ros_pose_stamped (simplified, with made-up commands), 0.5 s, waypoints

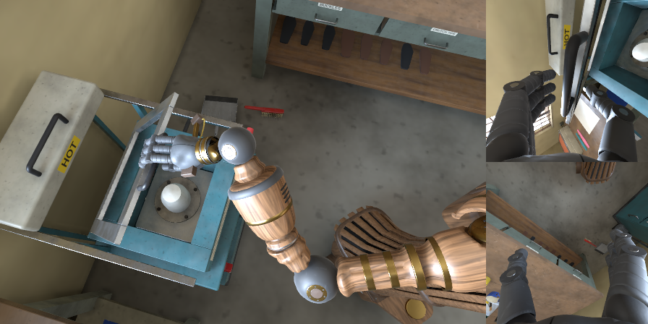R 436 -370 1299, 0 0 -100, 0 100 0, 126, tips 0 -75 145, 23 74 147, 0 74 147, -23 74 147. L 598 740 1268, 46 71 -53, -38 -39 -84, 49, tips 0 40 145, 23 -26 147, 0 -26 147, -23 -26 147. Camera 290 682 1962, 27 -17 -95, -49 -87 1
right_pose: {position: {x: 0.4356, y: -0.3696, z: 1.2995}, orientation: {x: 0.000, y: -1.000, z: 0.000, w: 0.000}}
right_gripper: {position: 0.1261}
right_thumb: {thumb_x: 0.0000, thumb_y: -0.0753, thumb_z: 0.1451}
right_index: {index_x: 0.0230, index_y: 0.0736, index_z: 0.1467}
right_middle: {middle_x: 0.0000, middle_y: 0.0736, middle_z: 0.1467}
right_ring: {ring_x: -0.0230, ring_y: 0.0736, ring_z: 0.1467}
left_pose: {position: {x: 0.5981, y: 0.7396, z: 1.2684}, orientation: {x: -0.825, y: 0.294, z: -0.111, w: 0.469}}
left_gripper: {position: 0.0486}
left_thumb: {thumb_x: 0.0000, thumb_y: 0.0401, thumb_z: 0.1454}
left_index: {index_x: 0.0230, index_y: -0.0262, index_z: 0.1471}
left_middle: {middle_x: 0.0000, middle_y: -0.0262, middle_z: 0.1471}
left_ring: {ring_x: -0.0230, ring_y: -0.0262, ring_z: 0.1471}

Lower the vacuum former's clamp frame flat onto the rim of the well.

right_pose: {position: {x: 0.4354, y: -0.3699, z: 1.2997}, orientation: {x: 0.000, y: -1.000, z: 0.000, w: 0.000}}
left_pose: {position: {x: 0.5996, y: 0.7425, z: 1.2673}, orientation: {x: -0.824, y: 0.294, z: -0.112, w: 0.472}}
left_gripper: {position: 0.0142}
left_thumb: {thumb_x: 0.0000, thumb_y: 0.0184, thumb_z: 0.1449}
left_index: {index_x: 0.0230, index_y: -0.0117, index_z: 0.1467}
left_middle: {middle_x: 0.0000, middle_y: -0.0117, middle_z: 0.1467}
left_ring: {ring_x: -0.0230, ring_y: -0.0117, ring_z: 0.1467}
